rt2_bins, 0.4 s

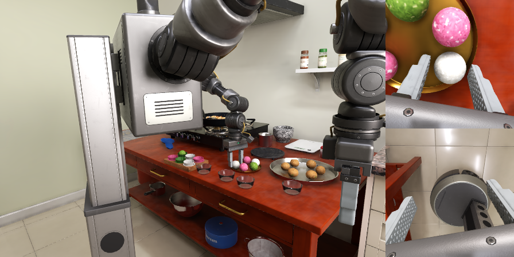R 281 -462 224, 1 1 -100, -82 -57 -1, 92. L 468 232 30, 0 -1 -100, -99 -13 0, 50. Base. Camera -104 -727 451, 34 91 -21, 93 -36 -4

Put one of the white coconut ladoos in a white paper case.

0 128 128 128 128 128 128 41 128 128 128 128 128 128 146 128 128 128
